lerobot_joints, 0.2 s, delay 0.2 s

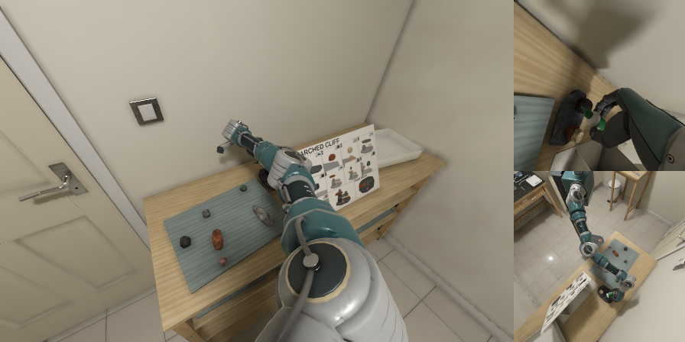R joints 53 56 -43 42 23 -86 25, 456 -685 115, -65 -14 -75, 47 -85 -24, 25, tips 15 26 124, 24 65 125, 6 66 125, -10 43 56, -22 41 51. Torso joints 761. Base. Head -57 41. Camera 99 -77 670, 40 -63 -66, -84 -54 0
{"j1.pos": 53.5, "j2.pos": 55.9, "j3.pos": -43.0, "j4.pos": 41.9, "j5.pos": 23.5, "j6.pos": -86.0, "j7.pos": 25.3, "grip.pos": 26, "thumb_x.pos": 14.7, "thumb_y.pos": 26.0, "thumb_z.pos": 124.0, "index_x.pos": 24.0, "index_y.pos": 65.5, "index_z.pos": 125.3, "middle_x.pos": 5.9, "middle_y.pos": 66.1, "middle_z.pos": 124.7, "ring_x.pos": -10.1, "ring_y.pos": 43.1, "ring_z.pos": 55.7, "little_x.pos": -21.7, "little_y.pos": 41.4, "little_z.pos": 50.8, "t1.pos": 761.5, "forward.pos": 0.0, "left.pos": 0.0, "turn_left.pos": 0.0, "pan.pos": -57.3, "tilt.pos": 41.3}

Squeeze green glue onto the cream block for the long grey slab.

{"j1.pos": 46.9, "j2.pos": 58.8, "j3.pos": -50.4, "j4.pos": 44.6, "j5.pos": 18.0, "j6.pos": -91.7, "j7.pos": 14.9, "grip.pos": 10, "thumb_x.pos": 16.1, "thumb_y.pos": 43.2, "thumb_z.pos": 119.5, "index_x.pos": 22.7, "index_y.pos": 56.6, "index_z.pos": 123.4, "middle_x.pos": 5.6, "middle_y.pos": 59.5, "middle_z.pos": 122.1, "ring_x.pos": -10.2, "ring_y.pos": 43.4, "ring_z.pos": 55.5, "little_x.pos": -21.3, "little_y.pos": 41.4, "little_z.pos": 50.8, "t1.pos": 761.5, "forward.pos": 0.1, "left.pos": -0.2, "turn_left.pos": 0.0, "pan.pos": -57.2, "tilt.pos": 41.2}
